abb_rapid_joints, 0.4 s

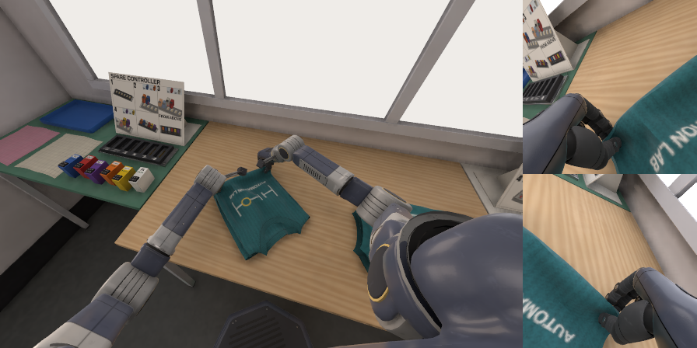R joints 44 54 -76 70 47 -51 7, 627 -218 840, 3 1 -100, 96 28 3, 2, tips 17 41 123, 21 60 127, 3 57 126, -13 51 123, -28 51 109. L joints -1 41 -48 69 0 -73 53, 590 -4 837, 3 0 -100, -100 -8 -3, 1, tips 19 -43 122, 16 -61 126, 3 -57 126, -12 -51 122, -28 -52 109. Torso joints 596. Base. Camera 108 -26 1454, 62 -21 -76, -32 -95 0
T_ROB_R: MoveAbsJ [43.7,54.2,-75.8,69.9,47.0,-50.6,7.4], vmax, fine, tool0;
T_ROB_R: g_MoveTo 2.2;
T_ROB_R: Set_thumb [17.5,41.0,122.9];
T_ROB_R: Set_index [21.0,59.9,126.9];
T_ROB_R: Set_middle [3.0,56.6,126.0];
T_ROB_R: Set_ring [-12.5,50.6,122.6];
T_ROB_R: Set_little [-27.6,51.1,109.2];
T_ROB_L: MoveAbsJ [-1.1,41.3,-48.4,69.0,-0.5,-72.9,52.8], vmax, fine, tool0;
T_ROB_L: g_MoveTo 1.2;
T_ROB_L: Set_thumb [18.9,-42.8,122.3];
T_ROB_L: Set_index [16.3,-60.6,126.2];
T_ROB_L: Set_middle [3.5,-57.3,125.8];
T_ROB_L: Set_ring [-12.3,-50.7,122.0];
T_ROB_L: Set_little [-27.6,-52.2,109.3];
Set_torso [596.4];
Set_base [0.0,0.0,0.0];

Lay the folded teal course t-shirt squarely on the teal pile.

T_ROB_R: MoveAbsJ [46.5,52.2,-75.6,72.5,41.5,-51.1,12.9], vmax, fine, tool0;
T_ROB_R: g_MoveTo 0.0;
T_ROB_R: Set_thumb [20.5,75.1,103.8];
T_ROB_R: Set_index [19.4,33.5,114.7];
T_ROB_R: Set_middle [4.3,44.3,119.5];
T_ROB_R: Set_ring [-12.0,49.3,121.4];
T_ROB_R: Set_little [-27.5,51.1,109.2];
T_ROB_L: MoveAbsJ [-2.3,43.5,-48.4,65.4,2.2,-68.3,48.5], vmax, fine, tool0;
T_ROB_L: g_MoveTo 0.0;
T_ROB_L: Set_thumb [20.6,-72.9,105.0];
T_ROB_L: Set_index [19.9,-35.4,115.9];
T_ROB_L: Set_middle [4.6,-44.9,119.9];
T_ROB_L: Set_little [-27.5,-52.1,109.3];
Set_base [0.2,0.2,0.0];
